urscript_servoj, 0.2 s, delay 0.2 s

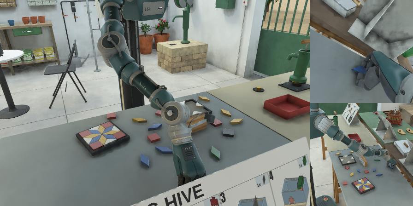R joints 45 31 -57 41 29 -36 51, 674 -349 802, 1 1 -100, 90 -43 0, 12, tips 17 27 106, 17 65 108, 6 43 69, -10 40 61, -21 39 55. Torso joints 843. Base. Camera 956 -732 1312, -68 59 -45, 67 75 -3
servoj([0.7880, 0.5365, -1.0012, 0.7076, 0.5080, -0.6357, 0.8973])
rq_move(223)
set_thumb([0.017, 0.027, 0.106])
set_index([0.017, 0.065, 0.108])
set_middle([0.006, 0.043, 0.069])
set_ring([-0.010, 0.040, 0.061])
set_little([-0.021, 0.039, 0.055])
set_torso([0.843])
set_base([0.000, 0.000, 0.0000])

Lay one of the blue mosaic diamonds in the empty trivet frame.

servoj([0.7855, 0.6624, -1.0231, 0.9783, 0.5136, -0.7841, 0.9687])
rq_move(255)
set_thumb([0.017, 0.031, 0.105])
set_index([0.018, 0.060, 0.106])
set_middle([0.006, 0.043, 0.065])
set_ring([-0.010, 0.040, 0.058])
set_little([-0.021, 0.040, 0.052])
set_base([0.000, 0.000, 0.0001])
